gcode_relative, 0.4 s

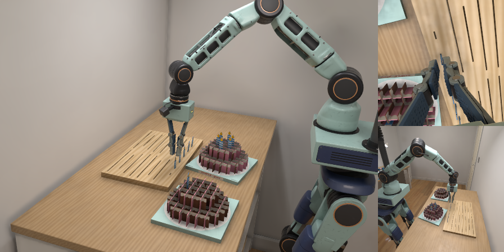R 554 145 97, 1 -1 -100, 100 -4 1, 10. Base. Camera 212 1281 669, 24 -90 -37, -96 -28 6

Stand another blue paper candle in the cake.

G91 G1 X0.4 Y-0.5 Z-8.5 A0.3 B0.4 C0.5 S10.0
